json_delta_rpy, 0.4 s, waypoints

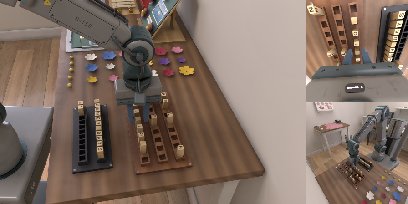R 466 47 56, 1 0 -100, -98 -19 0, 28. Camera 495 -490 611, 1 73 -68, 100 1 3

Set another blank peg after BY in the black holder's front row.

{"arm": {"position": {"x": -0.9, "y": 0.0, "z": -12.9}, "rotation": {"roll": 0.0, "pitch": -0.2, "yaw": -0.1}}}
